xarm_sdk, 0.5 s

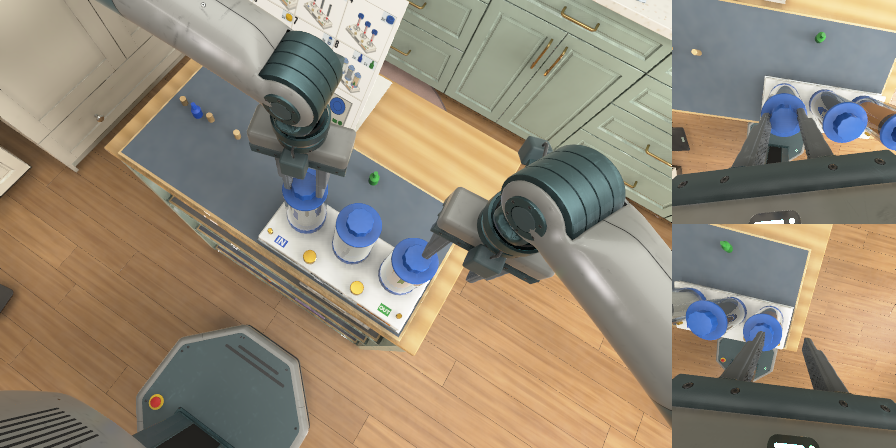R 560 -240 237, 0 1 -100, 8 -100 -1, 62. L 549 17 205, 0 0 -100, 30 -95 0, 42. Base. Camera 350 -139 785, 28 13 -95, 55 -83 5
right.set_servo_cartesian([559.7, -240.1, 237.4, -179.6, 0.0, 4.4])
right.set_gripper_position(409)
left.set_servo_cartesian([549.3, 16.7, 204.7, -180.0, -0.2, 17.3])
left.set_gripper_position(281)
base.move(0.0, 0.0, 0.0)

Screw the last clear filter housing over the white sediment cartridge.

right.set_servo_cartesian([559.7, -240.1, 237.6, -179.7, 0.0, 4.4])
left.set_servo_cartesian([548.6, 16.6, 203.5, -180.0, -0.1, -51.7])
left.set_gripper_position(215)
